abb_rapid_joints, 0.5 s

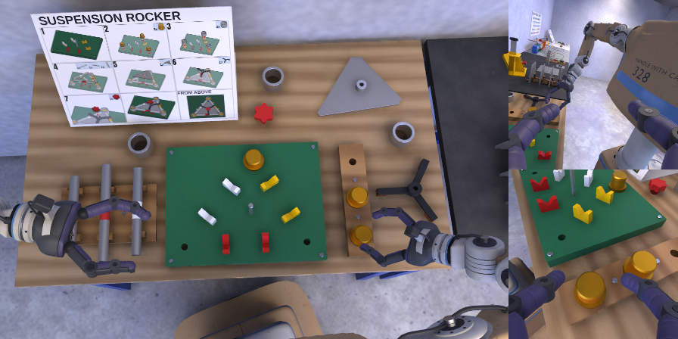R joints 16 95 -91 122 21 8 136, 242 -352 99, 54 54 -64, 71 -71 0, 59, tips 0 -38 146, 0 37 147. L joints 96 38 -123 84 38 72 -150, 346 83 395, -49 -87 -7, -83 45 33, 72, tips 0 45 146, 0 -44 147. Torso joints 633. Base. Camera 175 -52 1159, 26 -10 -96, -36 -93 0
T_ROB_R: MoveAbsJ [16.4,94.9,-90.9,121.8,21.0,8.0,136.0], vmax, fine, tool0;
T_ROB_R: g_MoveTo 58.7;
T_ROB_R: Set_thumb [0.0,-37.9,146.2];
T_ROB_R: Set_index [0.0,37.4,146.9];
T_ROB_L: MoveAbsJ [95.5,37.7,-123.1,84.3,38.1,72.2,-150.4], vmax, fine, tool0;
T_ROB_L: g_MoveTo 72.3;
T_ROB_L: Set_thumb [0.0,45.0,146.2];
T_ROB_L: Set_index [0.0,-43.9,146.7];
Set_torso [633.5];
Set_base [0.0,0.0,0.0];

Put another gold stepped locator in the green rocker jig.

T_ROB_R: MoveAbsJ [15.3,96.5,-91.8,120.3,21.3,12.2,134.9], vmax, fine, tool0;
T_ROB_R: g_MoveTo 59.3;
T_ROB_R: Set_thumb [0.0,-38.6,146.3];
T_ROB_R: Set_index [0.0,38.2,146.7];
T_ROB_L: g_MoveTo 72.9;
T_ROB_L: Set_thumb [0.0,45.8,145.5];
T_ROB_L: Set_index [0.0,-44.3,146.8];
